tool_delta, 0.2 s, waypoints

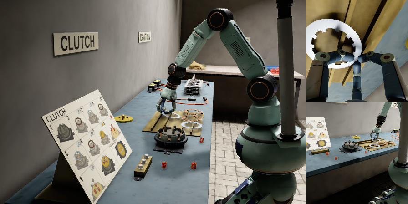R 66 452 1612, -27 96 7, -91 -28 32, 8, tips 0 -15 132, 7 7 134, -9 5 130. Base. Camera 476, 1 24 97, 100 -3 0

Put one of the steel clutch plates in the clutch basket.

R500500500500500500492t500503498i496495495m501500500
